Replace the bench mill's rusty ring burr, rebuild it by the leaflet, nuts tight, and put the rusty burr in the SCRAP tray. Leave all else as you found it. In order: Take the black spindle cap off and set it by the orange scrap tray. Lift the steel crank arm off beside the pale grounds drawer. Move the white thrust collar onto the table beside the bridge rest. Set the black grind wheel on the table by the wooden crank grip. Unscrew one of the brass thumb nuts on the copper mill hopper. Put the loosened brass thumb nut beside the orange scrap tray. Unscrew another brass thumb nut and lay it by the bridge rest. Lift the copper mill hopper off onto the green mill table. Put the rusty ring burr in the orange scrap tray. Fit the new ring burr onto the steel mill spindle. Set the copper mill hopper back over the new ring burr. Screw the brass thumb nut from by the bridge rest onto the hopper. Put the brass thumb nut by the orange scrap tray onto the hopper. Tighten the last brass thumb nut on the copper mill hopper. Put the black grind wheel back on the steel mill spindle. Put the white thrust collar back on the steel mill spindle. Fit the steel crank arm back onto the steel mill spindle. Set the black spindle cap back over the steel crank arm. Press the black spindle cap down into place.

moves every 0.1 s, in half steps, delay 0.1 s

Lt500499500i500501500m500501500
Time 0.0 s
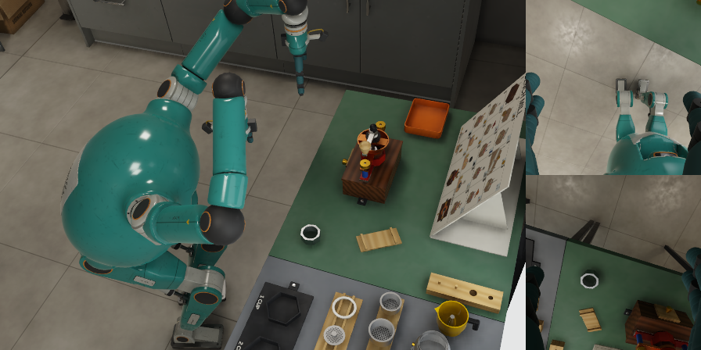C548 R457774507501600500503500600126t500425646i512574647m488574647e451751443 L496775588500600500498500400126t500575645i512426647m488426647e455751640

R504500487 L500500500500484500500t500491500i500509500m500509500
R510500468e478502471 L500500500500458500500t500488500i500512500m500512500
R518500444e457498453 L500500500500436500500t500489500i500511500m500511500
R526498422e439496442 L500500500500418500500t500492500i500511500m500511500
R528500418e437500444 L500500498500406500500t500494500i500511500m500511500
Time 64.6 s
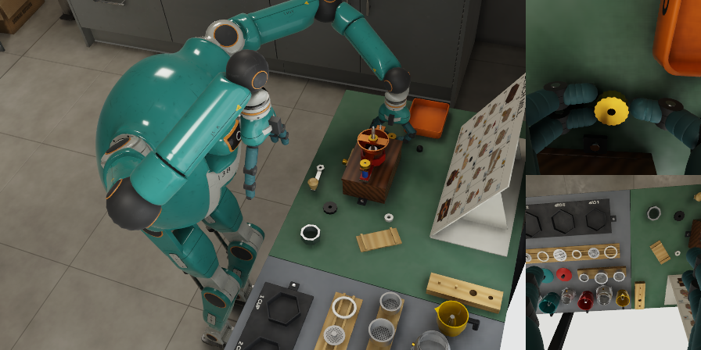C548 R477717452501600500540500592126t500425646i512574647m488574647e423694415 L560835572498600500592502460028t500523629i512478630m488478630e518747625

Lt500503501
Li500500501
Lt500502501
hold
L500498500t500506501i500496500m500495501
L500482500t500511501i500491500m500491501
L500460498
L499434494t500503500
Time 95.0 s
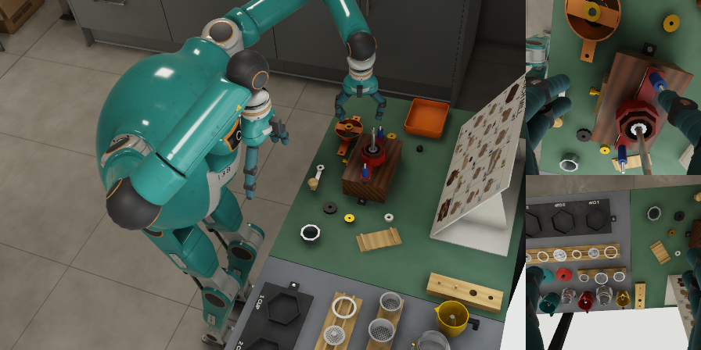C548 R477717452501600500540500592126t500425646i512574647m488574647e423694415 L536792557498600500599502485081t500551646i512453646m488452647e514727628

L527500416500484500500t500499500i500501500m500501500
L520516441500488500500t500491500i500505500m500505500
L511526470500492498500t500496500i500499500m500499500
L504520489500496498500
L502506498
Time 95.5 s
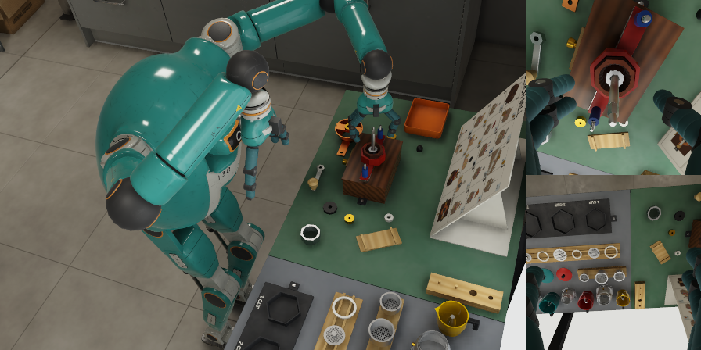C548 R477717452501600500540500592126t500425646i512574647m488574647e423694415 L542793538498600500600502498072t500546646i512457646m488457647e523730611

hold
hold
L500518502t500497500i500505500m500505500
L500534502
L498538500t500497500i500505500m500505500
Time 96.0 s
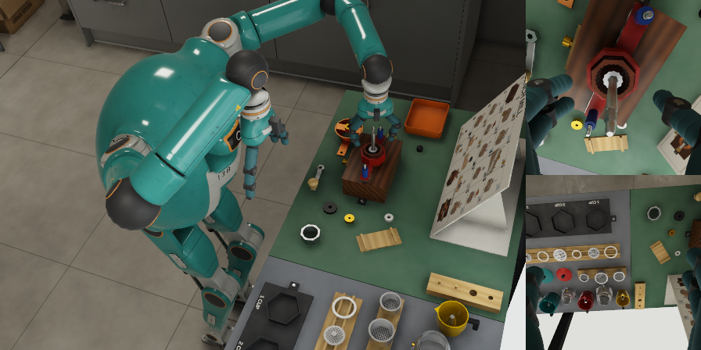C548 R477717452501600500540500592126t500425646i512574647m488574647e423694415 L542797538498600500600502498072t500545646i512457646m488457647e523731610

L498536500t500496500i500505500m500505500
L500532500t500496500i500505500m500505500
L500526500t500496500i500505500m500505500
L500514500t500495500i500505500m500505500
L500504500t500495500i500505500m500505500
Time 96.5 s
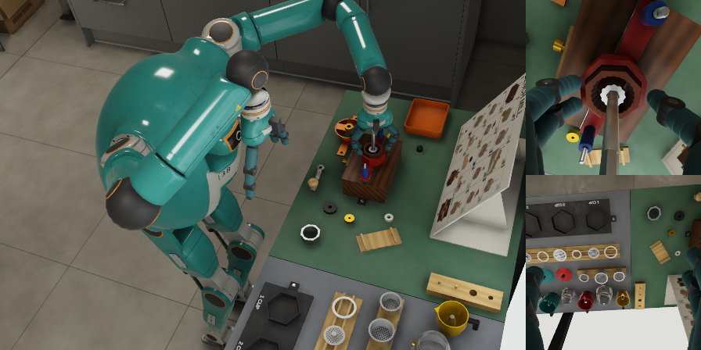C548 R477717452501600500540500592126t500425646i512574647m488574647e423694415 L542805538498600500600502498059t500540646i512464647m488464647e524736610

Lt500495500i500505500m500505500
Lt500495500i500505500m500505500
Lt500495500i500501500m500505500
Lt500494500m500500499
Lt500494500i500499500
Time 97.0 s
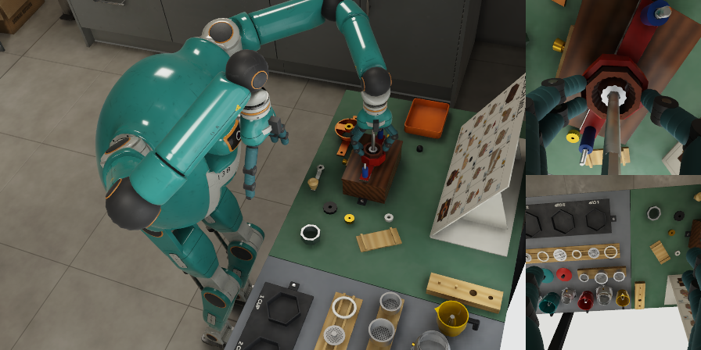C548 R477717452501600500540500592126t500425646i512574647m488574647e423694415 L542805538499600500600501498048t500533646i512467647m488468647e524736610

Lt500497499i500502500m500503500
Lt500493498i500508499m500508499
Lt500488497i500512498m500513498
Lt500487496i500512497m500513497
Li500513497m500513497
L502500500
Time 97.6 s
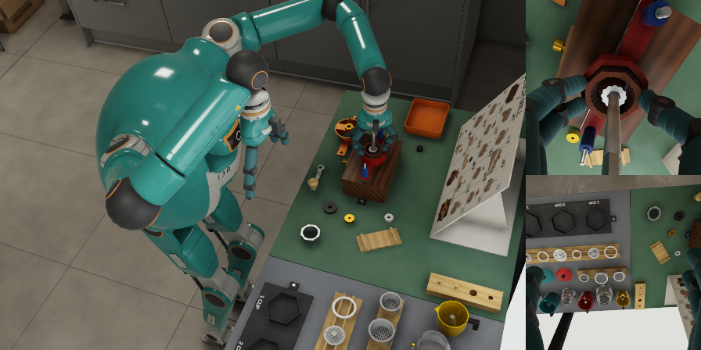C548 R477717452501600500540500592126t500425646i512574647m488574647e423694415 L541805538498600500600502498045t500530645i512468647m488468647e524736610

L502492500e500488498
L500482500
L500470500
L498462500
L500446500
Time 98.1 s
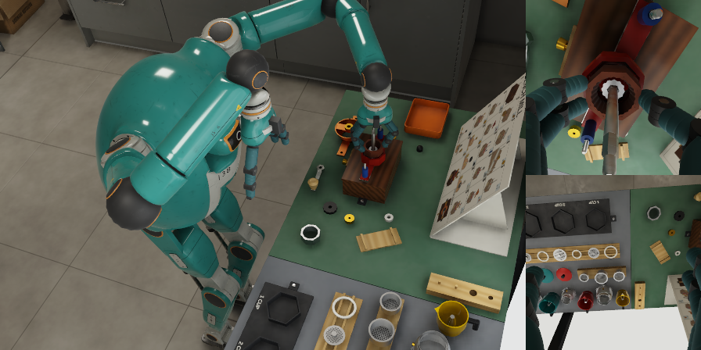C548 R477717452501600500540500592126t500425646i512574647m488574647e423694415 L542800538499600500600501498045t500531645i512469646m488469646e524733610

L500430500
L500422500
L500422500
L500422500
L500422502500502500500
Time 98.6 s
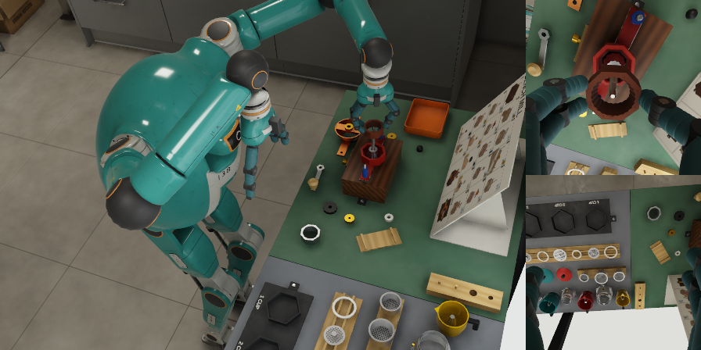C548 R477717452501600500540500592126t500425646i512574647m488574647e423694415 L542781538499600500600501498045t500531645i512469646m488469646e522726610

L510424512500506500500
L525434526500510500500
L543464545500510500500
L558496561500510500500
L565522567500512500500
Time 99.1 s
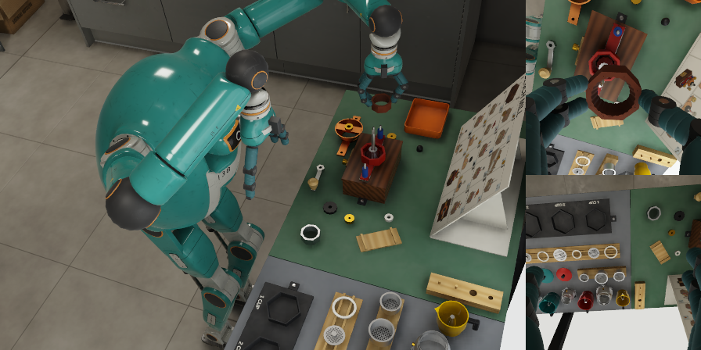C548 R477717452501600500540500592126t500425646i512574647m488574647e423694415 L549766545499600500600501491045t500531645i512469646m488469646e520720613

L565538567500514500500e493514528
L563552564500512500500e494516523
L560558562500512500500
L558560561500512498500
L556566559502512498500
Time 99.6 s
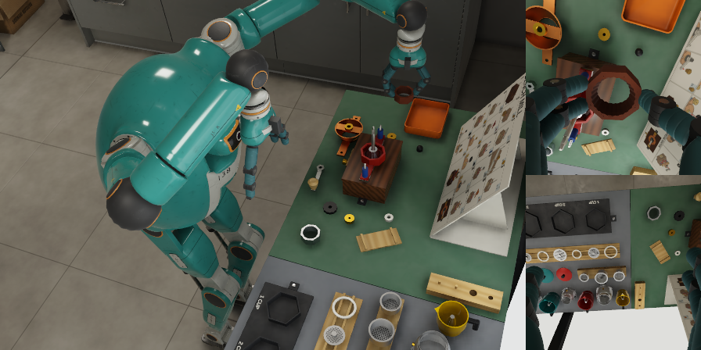C548 R477717452501600500540500592126t500425646i512574647m488574647e423694415 L566779564498600500598502479045t500531645i512469646m488469646e519725620

L555566557502514498500
L555570555500514500500
L553574553500512500500
L550574552500512498500
L543572545500512498500
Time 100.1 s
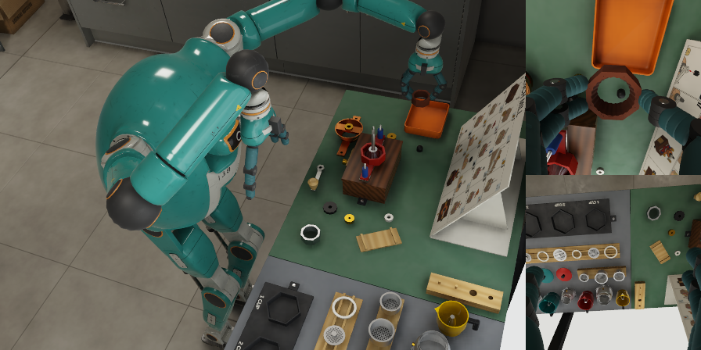C548 R477717452501600500540500592126t500425646i512574647m488574647e423694415 L581798579498600500595502468045t500531645i512469646m488469646e520734620

L538570540500510498500
L525556526500508498500
L515538514502506498500
L505518505
L500506502500500500500
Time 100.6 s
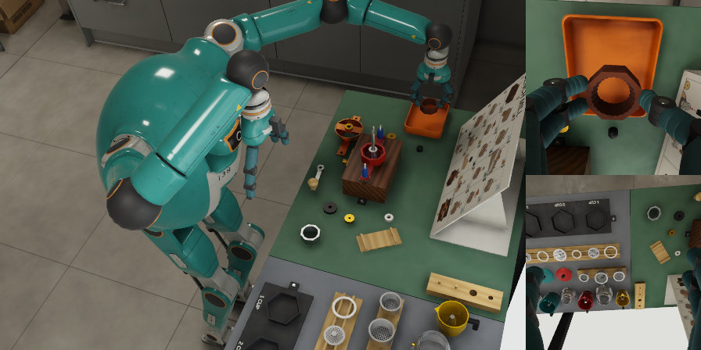C548 R477717452501600500540500592126t500425646i512574647m488574647e423694415 L589814587499600501592501460045t500531645i512469646m488469646e522743616

hold
hold
L498496500
hold
L496518503
L497544505
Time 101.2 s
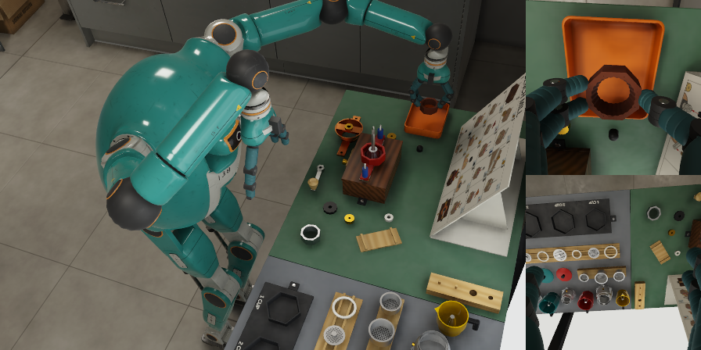C548 R477717452501600500540500592126t500425646i512574647m488574647e423694415 L589814587499600500592501460045t500531645i512469646m488469646e522743617

L499552504
L498546502
L500534500
L498524500
L500510500
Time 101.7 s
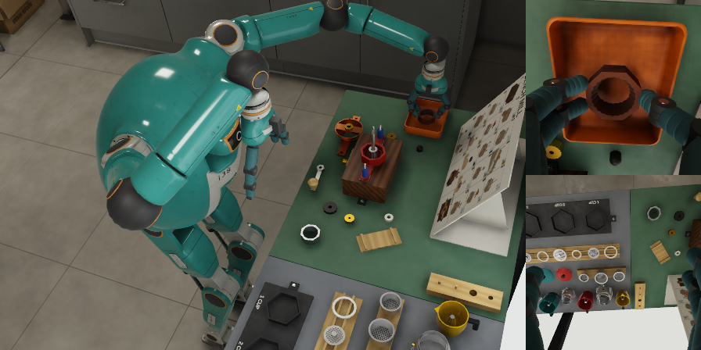C548 R477717452501600500540500592126t500425646i512574647m488574647e423694415 L588826588498600500592502460045t500531645i512469646m488469646e522749616

L500502500
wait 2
Lt500493499i500505499m500505499
Lt500499500i500500501m500500501
Lt500501500i500498500m500498500
Lt500502500i500497500m500497500
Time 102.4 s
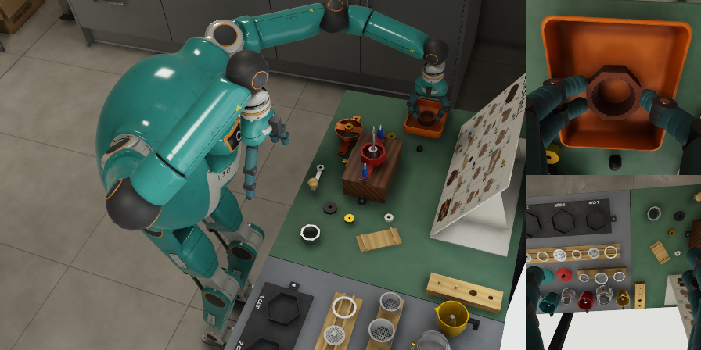C548 R477717452501600500540500592126t500425646i512574647m488574647e423694415 L588827588498600500592502460047t500532645i512469647m488469647e522749615

Lt500503500
Lt500502500
Li500499500m500499500
Lt500501500i500499500m500499500
Li500499500
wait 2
L500478500t500508500i500491500m500491500
L497452496t500512500i500488500m500488500
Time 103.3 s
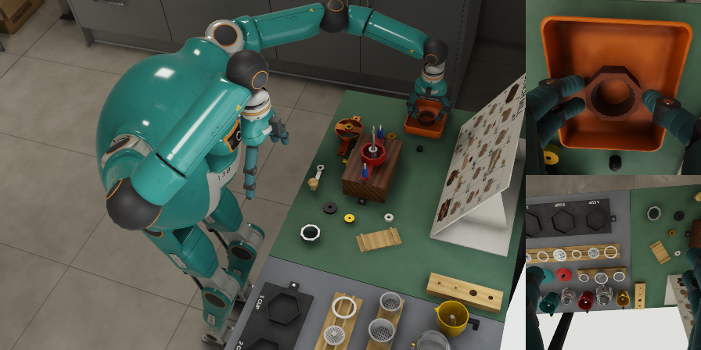C548 R477717452501600500540500592126t500425646i512574647m488574647e423694415 L588827588499600500592501460053t500536645i512466646m488466646e522750615

L489428486500498500500t500510500
L475416476
L462416460500496500500
L450424448
L442436438500496502500e492460510
